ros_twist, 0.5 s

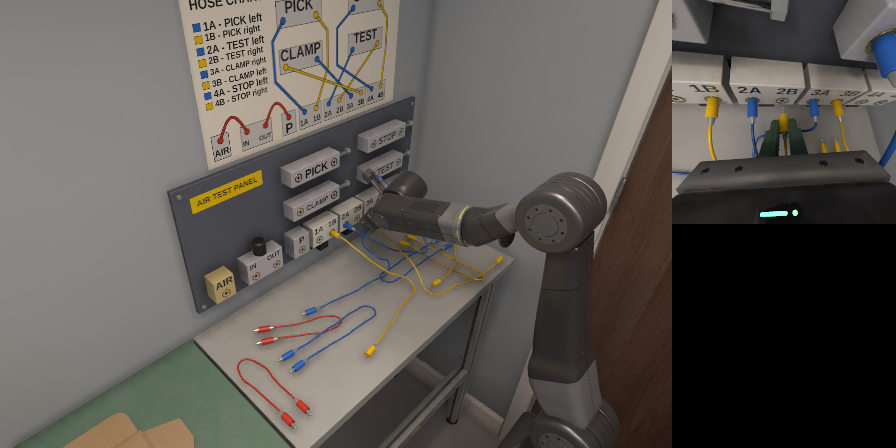R 674 -117 123, 62 -20 -76, 0 -97 25, 12. Base. Camera 33 640 804, 58 -58 -57, -70 -71 0

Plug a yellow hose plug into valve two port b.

twist: {linear: {x: 0.024, y: -0.001, z: 0.000}, angular: {x: -0.01, y: 0.01, z: 0.00}}
gripper: {position: 0.000}
cmd_vel: {linear: {x: 0.000, y: 0.000}, angular: {z: 0.000}}
